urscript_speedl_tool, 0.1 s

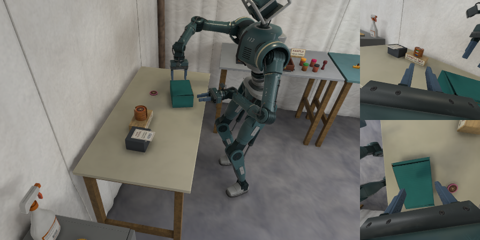R 15 819 1483, 1 100 -1, -98 1 -18, 74. L 146 860 1313, -98 6 -21, -21 -3 98, 30. Base. Camera 1011, 2 62 79, 100 -3 0

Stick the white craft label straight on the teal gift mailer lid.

speedl(in_tool([0.000, 0.000, 0.000, 0.00, 0.00, 0.00]), a=5) # right
rq_move(83) # right
speedl(in_tool([0.000, 0.000, 0.000, 0.00, 0.00, 0.00]), a=5) # left
rq_move(186) # left
set_base([0.111, 0.142, 0.30])
